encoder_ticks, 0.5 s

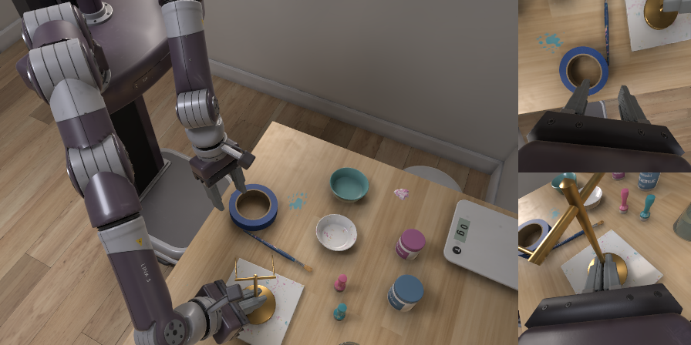R joints 38 77 31 18 -127 -75 -125, 565 -367 802, 37 69 -62, 88 -47 0, 7. L joints -52 34 57 39 -16 36 -136, 418 -209 851, 28 -10 -96, -33 -95 0, 53. Torso joints 697. Camera 698 -604 1610, -27 51 -82, 89 46 0
2482,2926,2401,2250,605,1192,630,7,1458,2437,2694,2496,1871,2458,504,53,697

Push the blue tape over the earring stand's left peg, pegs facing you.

2482,2930,2396,2248,605,1191,632,0,1463,2477,2682,2477,1869,2448,502,53,697
